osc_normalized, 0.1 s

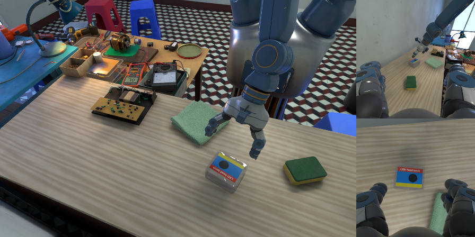R 601 -43 141, 47 -17 -87, -20 -98 8, 101, tips 0 -63 116, 15 61 118, -15 61 118. L 436 336 281, 47 -88 -8, -87 -48 11, 115, tips 0 72 116, 15 -71 117, -15 -71 117. Camera 947 -23 598, -59 -30 -75, -40 92 -5

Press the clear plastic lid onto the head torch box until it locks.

[-0.064, -0.015, 0.063, 0.000, 0.000, 0.000, -0.79, 0.000, 0.000, 0.000, 0.000, 0.000, 0.000, 0.000, 0.000, 0.000, 0.000, 0.000, 0.000, 0.000, 0.000, 0.000, -1.00, 0.000, 0.000, 0.000, 0.000, 0.000, 0.000, 0.000, 0.000, 0.000]
